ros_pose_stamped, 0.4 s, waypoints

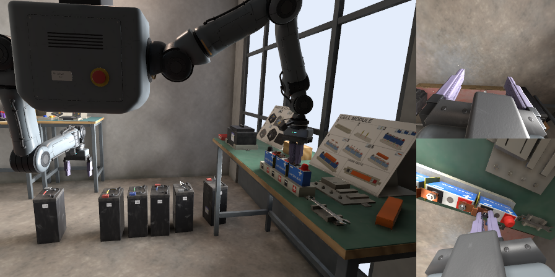R 116 -687 932, 0 0 -100, -77 -64 0, 13. L 454 259 751, 0 0 -100, 0 -100 0, 94. Base. Camera -770 -295 1175, 98 -7 -19, -6 -100 3
right_pose: {position: {x: 0.1160, y: -0.6875, z: 0.9317}, orientation: {x: 0.906, y: -0.424, z: -0.001, w: 0.001}}
right_gripper: {position: 0.0129}
left_pose: {position: {x: 0.4540, y: 0.2594, z: 0.7511}, orientation: {x: 1.000, y: 0.000, z: 0.000, w: 0.000}}
left_gripper: {position: 0.0940}
base: {forward: 0.0000, left: 0.0000, turn_left: 0.000}

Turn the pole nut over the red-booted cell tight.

right_pose: {position: {x: 0.1170, y: -0.6874, z: 0.9317}, orientation: {x: 0.861, y: -0.509, z: -0.001, w: 0.001}}
right_gripper: {position: 0.0000}
left_pose: {position: {x: 0.4541, y: 0.2587, z: 0.7511}, orientation: {x: 1.000, y: 0.000, z: 0.000, w: 0.000}}
base: {forward: 0.0000, left: -0.0001, turn_left: 0.000}
